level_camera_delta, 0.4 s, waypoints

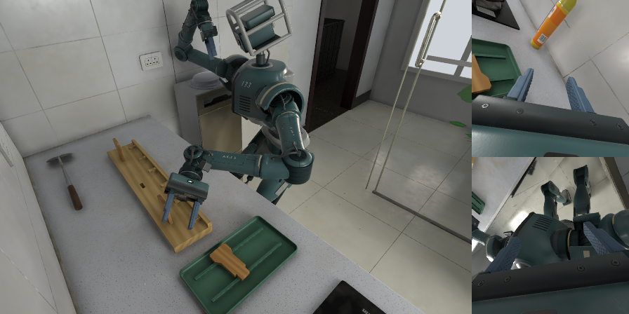R -114 319 1239, 22 91 -34, -20 38 90, 110. L -164 524 460, -12 27 -95, -89 -46 -2, 58. Base. Camera 1057, -2 58 81, 100 3 0

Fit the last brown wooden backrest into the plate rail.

R500500500500500500500 L560527480541471488499 B500500500
